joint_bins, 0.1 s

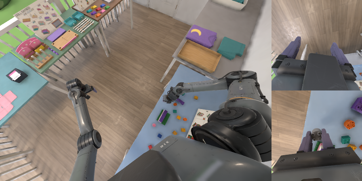R joints 16 70 -75 104 -35 -31 -38, 215 -386 840, 0 0 -100, -61 -79 0, 30. L joints 32 -3 -4 61 -3 -93 8, 607 188 980, 0 0 -100, 0 -100 0, 94. Torso joints 706. Base. Camera 205 -28 1731, 27 -17 -95, -53 -85 0

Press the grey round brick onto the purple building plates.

122 129 128 140 131 118 145 0 128 128 128 128 128 128 128 255 128 128 128 128
